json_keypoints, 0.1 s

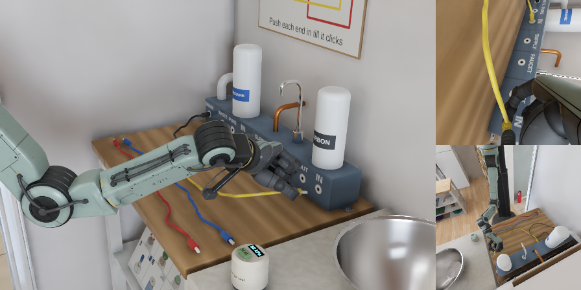R 810 37 925, 79 -16 -59, 16 99 -5, 0, tips 22 42 128, 31 68 131, 8 54 75, -13 51 67. Base. Camera 568 -889 1465, 6 91 -41, 100 -7 0
{"arm": {"points": [715.7, 56.2, 996.0, 808.7, 27.1, 925.3, 811.9, 46.9, 924.2], "thumb": [21.8, 41.9, 127.8], "index": [31.1, 68.2, 131.1], "middle": [8.3, 53.9, 75.2], "ring": [-13.5, 51.4, 66.8]}, "base": [0.0, 0.0, 0.000]}

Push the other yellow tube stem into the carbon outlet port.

{"arm": {"points": [698.8, 73.1, 994.9, 795.7, 64.6, 923.9, 793.8, 84.4, 921.8], "thumb": [24.0, 58.1, 119.4], "index": [27.2, 52.3, 121.1], "middle": [8.3, 53.9, 75.1], "ring": [-13.4, 51.2, 67.3]}}
